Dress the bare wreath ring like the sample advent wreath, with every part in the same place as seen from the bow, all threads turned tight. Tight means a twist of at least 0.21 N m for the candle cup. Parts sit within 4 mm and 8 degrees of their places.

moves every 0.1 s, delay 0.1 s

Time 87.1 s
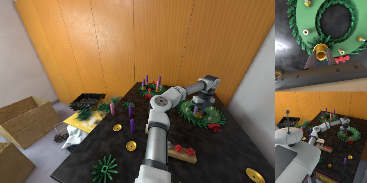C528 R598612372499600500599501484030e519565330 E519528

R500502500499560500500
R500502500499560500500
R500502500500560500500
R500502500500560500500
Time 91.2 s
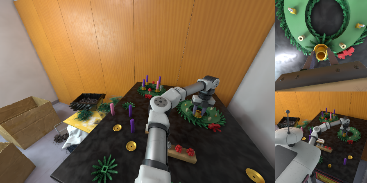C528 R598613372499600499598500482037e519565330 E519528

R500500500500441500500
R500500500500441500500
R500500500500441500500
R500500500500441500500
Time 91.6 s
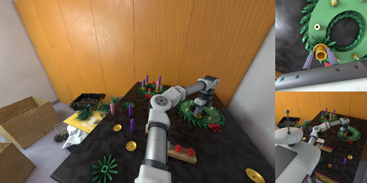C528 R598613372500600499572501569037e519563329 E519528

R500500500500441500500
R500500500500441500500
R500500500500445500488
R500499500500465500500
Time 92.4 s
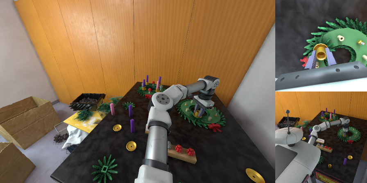C528 R598613372500600499487500599030e519560328 E519528

R500500500500545500500
R500500500500556500500
R500500500500558500500
R500500500500559500500
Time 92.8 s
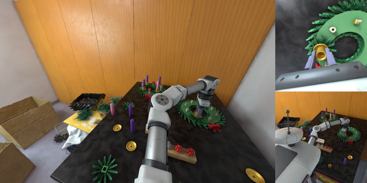C528 R598613372500600499556501583030e519562329 E519528

R500500500500559500500
R500500500500559500500
R500500500500559500500
R500500500500559500500
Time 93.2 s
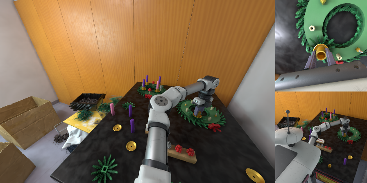C528 R598613372500600499597501524030e519564329 E519528

R500500500500559500500
R500500500500559500500
R500500500500559500500
R500500500500559500500
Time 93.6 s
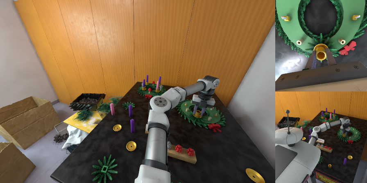C528 R598613372499600499583500444030e519565330 E519528

R500500500500559500500
R500500500500559500500
R500500500500559500500
R500500500500559500500
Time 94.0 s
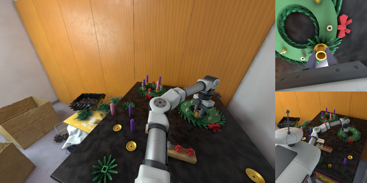C528 R598613372499600499514499401030e519567330 E519528

R500500500500559500500
R500499500500559500500
R500499500500559500500
R500499500500559500500
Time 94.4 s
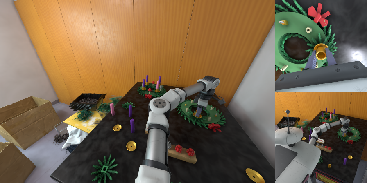C528 R598613372499600499428499431030e519568330 E519528

R500499500500559500500
R500499500500559500500
R500499500500559500500
R500499500500559500500
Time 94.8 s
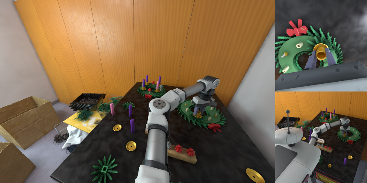C528 R598613372499600500400499497030e519569331 E519528

R500499500500555500510
R500499500500536500508
R500499500500515500500
hold
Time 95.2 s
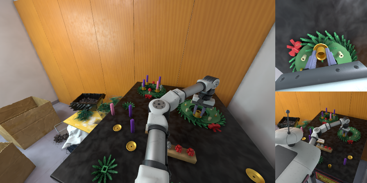C528 R598613372499600500418500557030e519570331 E519528

hold
hold
hold
hold
R500500500500477500500
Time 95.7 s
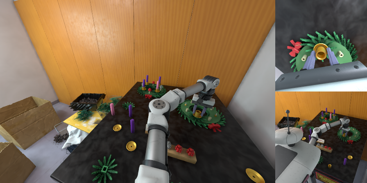C528 R598613372499600500418500557038e520569331 E519528

R500500500500453500500
R500500500500442500500
R500500500500441500500e500502500
R500500500500441500500
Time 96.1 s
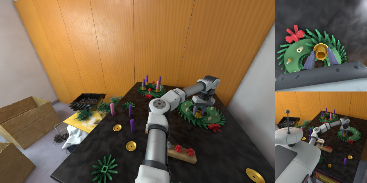C528 R598613372499600500400499498038e520569331 E519528

R500501500500441500500
R500500500500441500500
R500500500500441500500
R500500500500441500500
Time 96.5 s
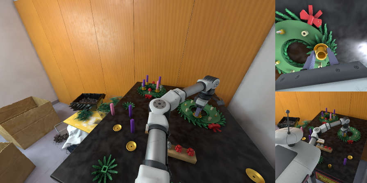C528 R598613372499600499435499424038e520569331 E519528

R500500500500441500500
R500500500500441500500
R500500500500441500500
R500500500501441500500
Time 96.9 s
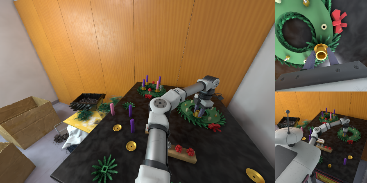C528 R598613372499600499513499401038e520568330 E519528

R500500500501441500500
R500500500500442500500
R500500500500442500500
R500500500500441500500
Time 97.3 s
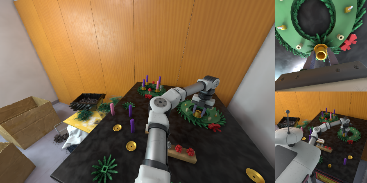C528 R598613372499600499587500452038e520566330 E519528

R500500500500441500500
R500499500500441500500
R500499500500441500500
R500500500500441500500
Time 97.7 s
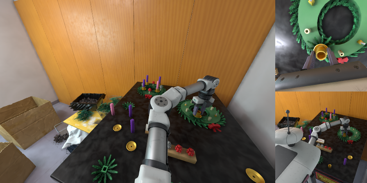C528 R598613372499600499597501523038e520564330 E519528

R500500500500441500500
R500500500500441500500
R500500500500441500500
R500500500500441500500
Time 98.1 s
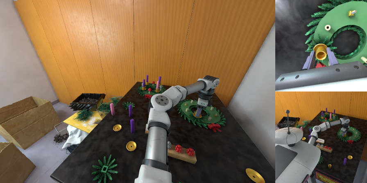C528 R598613372500600499539501592038e519562329 E519528

R500500500500445500488
R500500500500465500500
R500500500
hold
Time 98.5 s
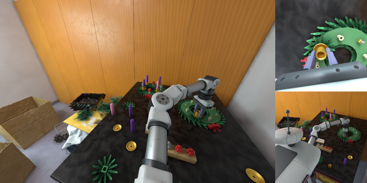C528 R598613372500600499488501599030e519560329 E519528

R500500500500504500500
R500500500500524500500
R500500500500545500500
R500500500500556500500
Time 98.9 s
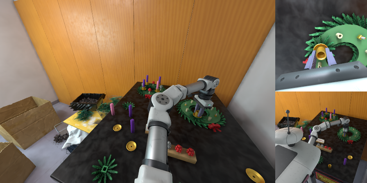C528 R598613372500600499519501598030e519561329 E519528

R500500500500558500500
R500500500500559500500
R500500500500559500500
R500500500500559500500
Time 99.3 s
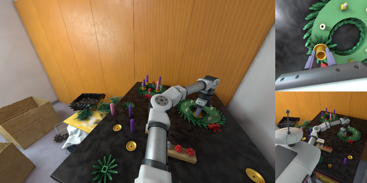C528 R598613372500600499580501561030e519563329 E519528

R500500500500559500500
R500500500500559500500
R500500500500559500500
R500500500500559500500
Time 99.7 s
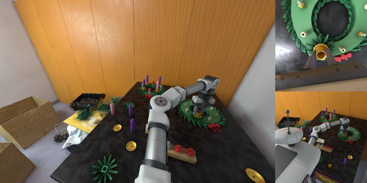C528 R598613372499600499598500481030e519565330 E519528

R500500500500559500500
R500500500500559500500
R500500500500559500500
R500500500500559500500
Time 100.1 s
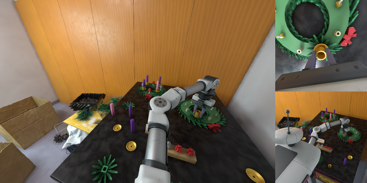C528 R598613372499600499552500415030e519566330 E519528

R500500500500559500500
R500500500500559500500
R500500500500559500500
R500500500500559500500
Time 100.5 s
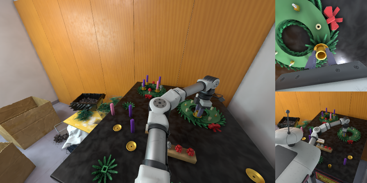C528 R598613372499600499471499404030e519567330 E519528

R500500500500559500500
R500500500500559500500
R500500500500559500500
R500500500500559500500
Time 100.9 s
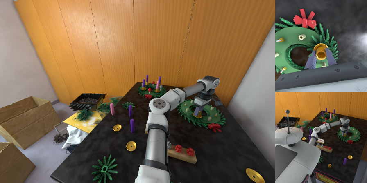C528 R598613372499600500410499457030e519568331 E519528

R500500500500559500500
R500500500500559500500
R500500500500555500510
R500499500500536500508
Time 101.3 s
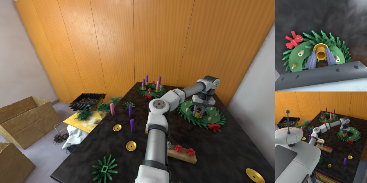C528 R598613372499600500408500538030e519569331 E519528

R500499500500515500500
hold
hold
hold
R500501500500476500500
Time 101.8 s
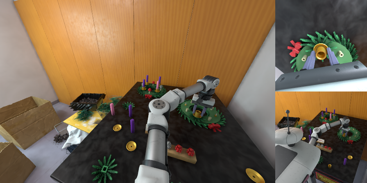C528 R598613372500600500418500558038e519569331 E519528

R500500500500453500500
R500500500500442500500
R500500500500442500500e500501500
R500500500500441500500
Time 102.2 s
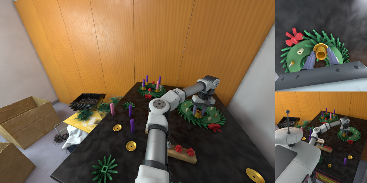C528 R598613372499600500400499499038e520569331 E519528

R500500500500441500500
R500500500500441500500
R500500500500441500500
R500500500500441500500
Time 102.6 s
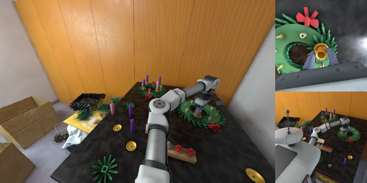C528 R598613372499600499434499425038e520568331 E519528

R500500500500441500500
R500500500500441500500
R500500500500441500500
R500500500500441500500
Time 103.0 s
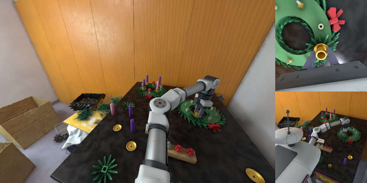C528 R598613372499600499501499400038e520567330 E519528

R500500500500441500500
R500500500501441500500
R500500500501441500500
R500500500500442500500
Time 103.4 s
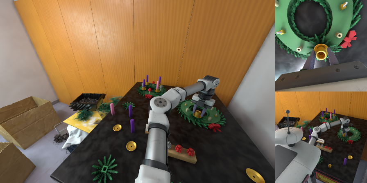C528 R598613372499600499575500434038e519566330 E519528

R500500500500442500500
R500500500500441500500
R500500500500441500500
R500500500500441500500e500499500
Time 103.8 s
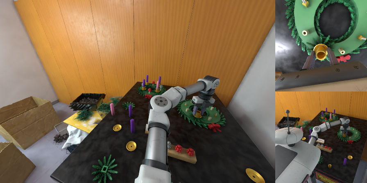C528 R598613372499600499599501511038e519564330 E519528

R500499500500441500500
R500500500500441500500
R500500500500441500500
R500500500500441500500
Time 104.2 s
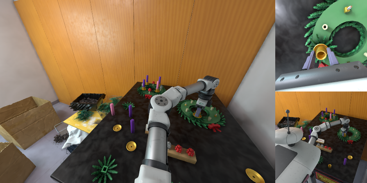C528 R598613372499600499549501587038e519563329 E519528

R500500500500445500487
R500500500500465500500
R500500500500486500500
R500500500500498500500
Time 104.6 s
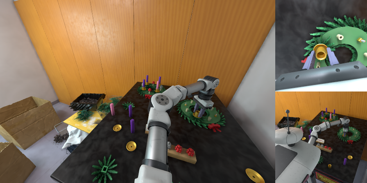C528 R598613372499600499489501599037e519561329 E519528

R500500500500505500500
R500500500500524500500
R500500500500545500500
R500500500500556500500
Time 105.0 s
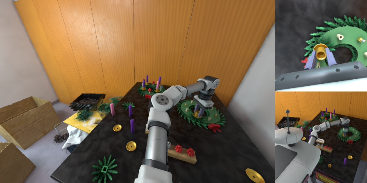C528 R598613372499600499501501600030e519562329 E519528

R500500500500559500500
R500500500500559500500
R500500500500559500500
R500500500500559500500
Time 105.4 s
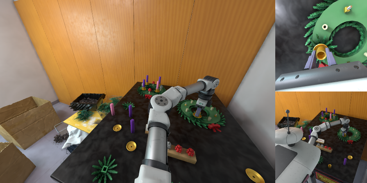C528 R598613372499600499580501560030e519564330 E519528

R500500500500559500500
R500500500500559500500
R500500500500559500500
R500500500500559500500
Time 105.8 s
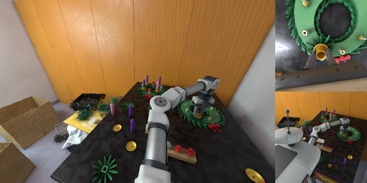C528 R598613372499600499600501490030e519565330 E519528

R500500500500559500500
R500500500500559500500
R500500500500559500500
R500499500500559500500
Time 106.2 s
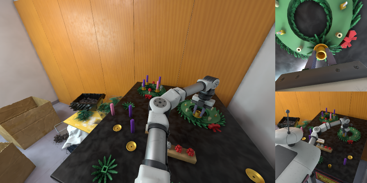C528 R598613372499600499551500414030e519567330 E519528

R500499500500559500500
R500499500500559500500
R500499500500559500500
R500499500500559500500
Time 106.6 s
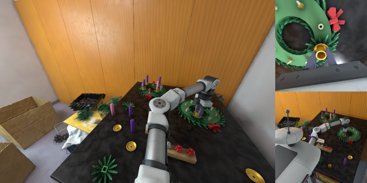C528 R598613372499600499470499405030e519568330 E519528

R500499500500559500500
R500499500500559500500
R500499500500559500500
R500499500500559500500
